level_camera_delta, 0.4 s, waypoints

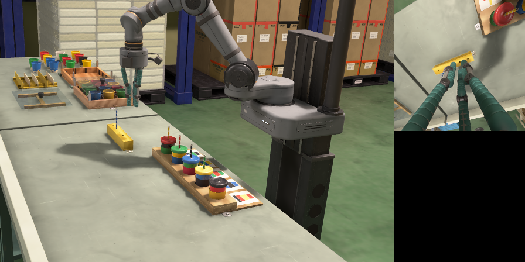R -200 540 1762, 1 100 0, 72 -1 -69, 17. Base. Camera 706, 2 34 94, 100 -6 0

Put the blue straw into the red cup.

R433518559500500501500 B500500500
